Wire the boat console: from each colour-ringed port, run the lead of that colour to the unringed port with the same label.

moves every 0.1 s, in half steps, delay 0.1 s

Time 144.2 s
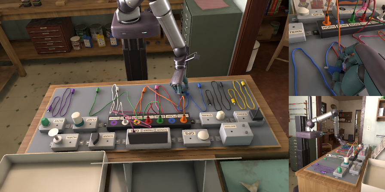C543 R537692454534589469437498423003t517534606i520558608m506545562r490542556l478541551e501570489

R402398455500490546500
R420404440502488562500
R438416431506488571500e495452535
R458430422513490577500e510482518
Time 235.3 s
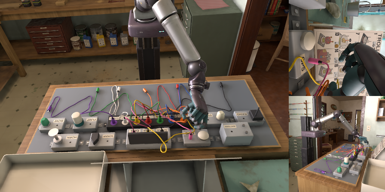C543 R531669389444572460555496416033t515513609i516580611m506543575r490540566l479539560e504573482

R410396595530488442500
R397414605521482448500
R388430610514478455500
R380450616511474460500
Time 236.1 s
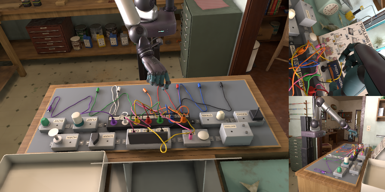C543 R500648421495595470568482429033t515513609i516580611m506543574r490540566l479539560e455545512

R375510616513456470500t502512498e436500570
R375522614518454475500t501510499
R376534611524450479500t500503500i500499500
R377546609531448485500t500500499i501494498m500500499r500500499l500500499
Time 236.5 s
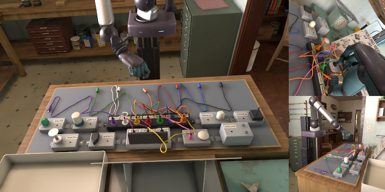C543 R482649439516596478579474445015t517527606i517569608m506543574r490540566l479539560e442545525

R380558607536446493500t500496500i501497500m500501500r500500501l500501500
R385572603544444501500t500501500i500498500r500500501l500501500
R394584597551444509500t501507498i501494498m500500499r500500499l500500499
R404600586561446515500t501503500i499500500m500500501r500500499l500499500
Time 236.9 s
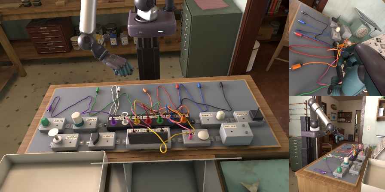C543 R464658456523597502591479465014t517526606i518566607m506544574r490540566l479540559e436551524

R415614575566448522500t501505498i501494498m500500499r500500499l500500499
R431628562567456526500t500498501i500503501m500500501r500500501l500500501
R447634549561464526500
R466620532545476520500
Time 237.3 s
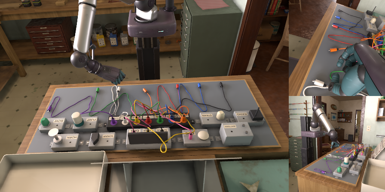C543 R450676469508592539599497487009t518530605i518563607m506543574r490540566l479539559e436565509

R482598519527486512500
R493562509
hold
hold
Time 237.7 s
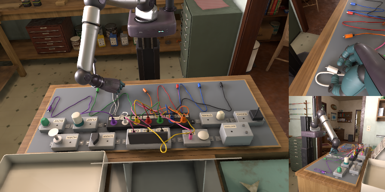C543 R446690472499585553600505495012t518528606i518566607m506543574r490540566l478539560e438580498

hold
hold
R501500502
hold
hold
R503500501
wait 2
R511506506499508494500
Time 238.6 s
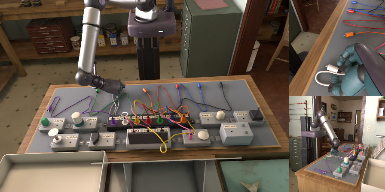C543 R447691472498585553600505495012t518528606i518566607m506543574r490540566l478539560e438582498

R518514512498516490500
R519524514499518487500
R515530511498514490500
R509532507
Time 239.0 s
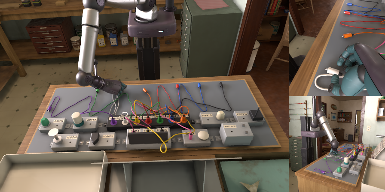C543 R449694474506585553599500488012t518528606i518566607m506543574r490540566l478539560e436583499

R506530504
hold
hold
hold
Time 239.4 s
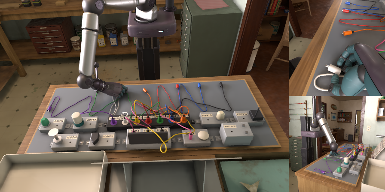C543 R450698474509585552599498486012t518528606i518566607m506543574r490540566l478539560e434587499

R501502502t500505500i500496500
hold
Ri500496500
Ri500496501
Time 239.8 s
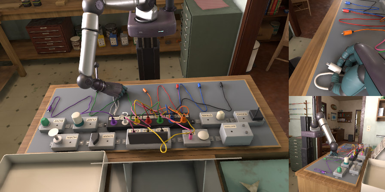C543 R450698474509585552599498486007t518531607i518563607m506543574r490540566l478539560e434587499

Ri500496501
Rt500503500i500501500
Rt500504499
Rt500504499
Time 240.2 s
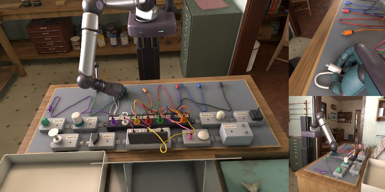C543 R450698474509585552599498486005t518532607i518562608m506543574r490540566l478539560e434587499

Rt500504500
Rt500504500
hold
hold
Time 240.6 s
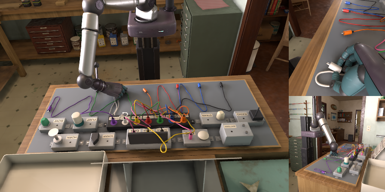C543 R450698474509585552599498486004t518535608i518563608m506543574r490540566l478539560e434587499

Rt500502497i501495498m500500499r500500499l500500499
Rt501507494i502490495m500500497r500500497l501500497
Rt501512492i502487493
Rm500500497r500500497
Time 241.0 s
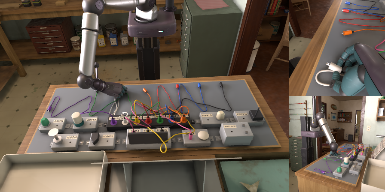C543 R450698474509585552599498486002t518535606i519560606m506543572r490540565l479539558e434587499

Ri502490496m500500497r500500497l501500497
Rm500500497
Rm500500497r500500497
Ri501489495m500500497r500500497l500500498
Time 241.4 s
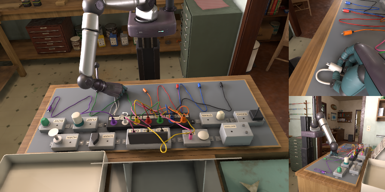C543 R450698474509585552599498486001t518536606i519560607m506543569r490540562l479539555e434587499

hold
Rt501512493i502489495m500500497r500501497l500500498
hold
R503486501m500501498r500501498l500501498
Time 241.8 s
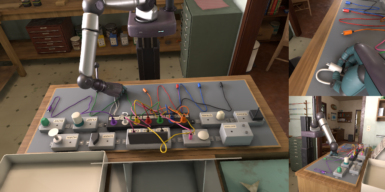C543 R450699474509585552599498486001t518536606i518560607m506544565r490541559l479540553e434587499

R510460498498500501500e512464502
R529430486487506505500m500501498r499501498
R555406472472514512500
R583398456458524520500l500501499
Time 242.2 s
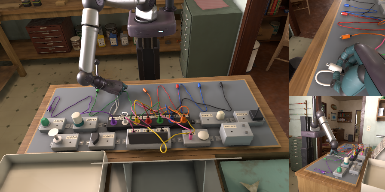C543 R452692472508587549599499485001t517536606i519560607m506545563r490542557l479541552e435583499

R605402446449530524500
R619412438444536526500r500502499
R628422433444538526500
R632432431444540526500
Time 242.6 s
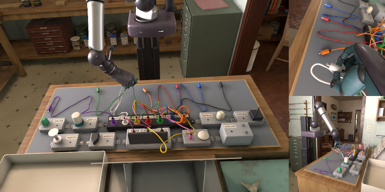C543 R468678462502597523595506468001t517536606i519560607m506545562r490543556l478542551e442559508

R634440428448540526500
R636448427450542526500
R638454426452542525500
R640460425454544524500
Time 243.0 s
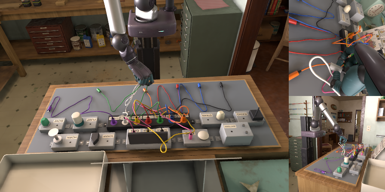C543 R489669449489599496584507446001t517536606i519560607m506545562r490543556l478542551e452545514

R639464423456544523500e609484456
R643470422458544524500e641492442
R644476419461546525500e662506437
R644484419463546526500e674524435
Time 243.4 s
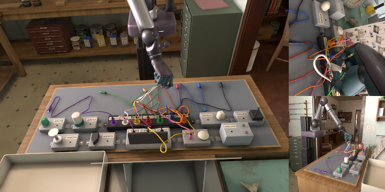C543 R510663436473594478568503427001t517536606i519560607m506545562r490543556l478542551e468542508

R642490420467548529500e677546436
R639500423471548530500e671570436
R636510427477548532500e666594436
R629526430481546532500
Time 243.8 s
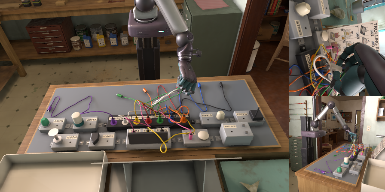C543 R531661422453584473547497412001t517536606i519560607m506545562r490543556l478542551e494547498

R622542433484546535500
R606566442489542535500
R584594453493538534500
R554606468496528526500
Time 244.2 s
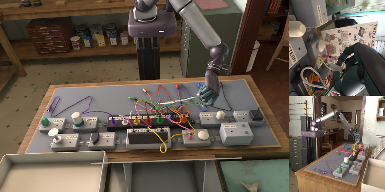C543 R549668412432571481524497403001t517536606i519560607m506545562r490543556l478542551e519567489

R527600482496516517500
R506572493
R499540498
hold
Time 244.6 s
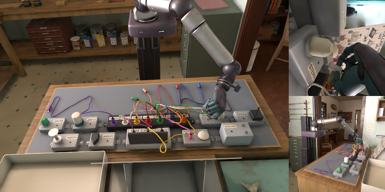C543 R554682409424564487515497401001t517536606i519560607m506545562r490543556l478542551e533590486

hold
R498500501
hold
hold
hold
